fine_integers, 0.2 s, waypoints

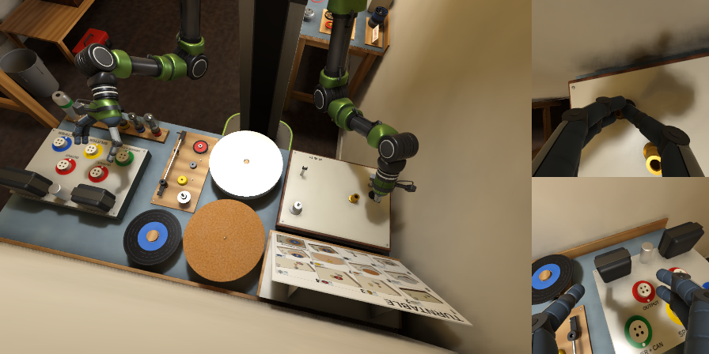R 589 -386 222, 72 -25 -64, -32 -95 0, 90, tips 0 -54 145, 12 53 146, -12 53 146. L 476 513 119, -17 39 -90, 93 -23 -27, 1, tips 0 11 146, 12 -2 145, -12 -12 147. Base. Camera 862 110 889, -41 0 -91, -19 98 9
58866,-38647,22249,26884,-4461,12517,8952,0,-5408,14521,1151,5254,14643,-1152,5254,14643,47555,51256,11890,-21776,-16141,-1432,51,0,1082,14555,1151,-207,14540,-1152,-1153,14686,0,0,0

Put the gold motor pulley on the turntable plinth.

58875,-38618,22252,26895,-4469,12516,8995,0,-5435,14518,1152,5268,14618,-1152,5268,14618,47648,51176,11909,-21778,-16135,-1442,0,0,759,14458,1151,-247,14598,-1151,-554,14480,1,9,-2
